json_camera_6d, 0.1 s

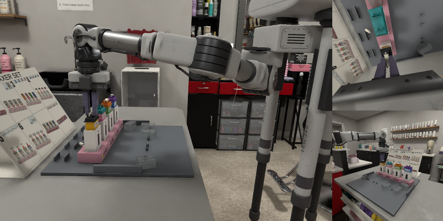R -230 2 785, -2 96 26, 100 3 -2, 11. Base. Camera 379, 2 -96 -26
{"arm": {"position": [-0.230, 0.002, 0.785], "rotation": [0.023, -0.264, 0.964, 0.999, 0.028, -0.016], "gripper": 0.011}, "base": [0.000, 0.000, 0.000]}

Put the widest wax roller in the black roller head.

{"arm": {"position": [-0.230, 0.003, 0.785], "rotation": [0.023, -0.264, 0.964, 0.999, 0.029, -0.016], "gripper": 0.022}, "base": [0.000, 0.000, 0.000]}
